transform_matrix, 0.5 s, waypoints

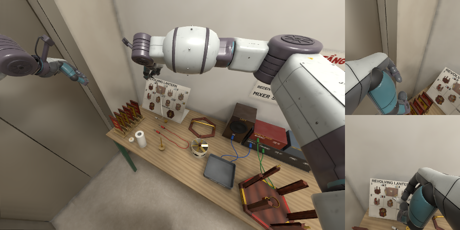R 749 126 428, 30 36 -88, 78 -63 0, 0, tips 24 45 133, 27 69 136, 9 55 79. L 645 425 461, 36 -43 -83, -76 -65 0, 15, tips 24 -33 133, 26 -83 135, 9 -55 93. Base. Head 0 45. Camera 120 0 744, 71 0 -71, 0 -100 0
right matrix: 0.556 0.777 0.296 0.749 0.688 -0.629 0.362 0.126 0.467 0.003 -0.884 0.428; gripper: 0.000; thumb: 0.024 0.045 0.133; index: 0.027 0.069 0.136; middle: 0.009 0.055 0.079
left matrix: 0.535 -0.763 0.362 0.645 -0.629 -0.646 -0.433 0.425 0.564 0.004 -0.826 0.461; gripper: 0.015; thumb: 0.024 -0.033 0.133; index: 0.026 -0.083 0.135; middle: 0.009 -0.055 0.093
base: 0.000 0.000 0.000
head: -0.001 0.784

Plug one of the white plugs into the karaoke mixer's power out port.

right matrix: 0.535 0.765 0.359 0.757 0.631 -0.644 0.433 0.113 0.562 -0.005 -0.827 0.550; thumb: 0.028 0.059 0.126; index: 0.030 0.055 0.127
left matrix: 0.536 -0.763 0.361 0.645 -0.629 -0.646 -0.432 0.425 0.563 0.004 -0.826 0.460; thumb: 0.024 -0.034 0.133; index: 0.025 -0.084 0.135
head: -0.002 0.784
